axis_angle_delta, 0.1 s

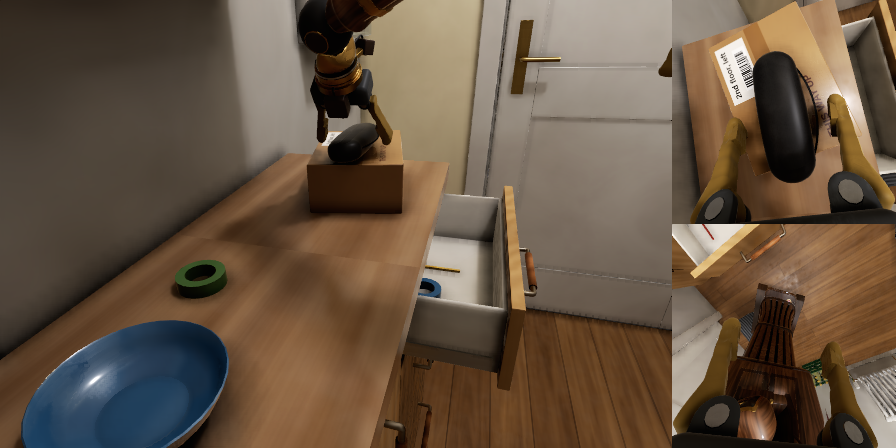R 365 12 409, 0 0 -100, 0 -100 0, 100. L 686 351 300, 40 -39 -83, -69 -72 1, 100. Camera 60 688 486, 81 -38 -45, -45 -89 -4

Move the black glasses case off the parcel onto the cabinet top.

right position: 0.0 0.0 0.0; rotation: 0.67 -0.73 -0.12 0.1
left position: 0.8 -0.6 -1.4; rotation: 0.11 -0.65 0.75 0.4
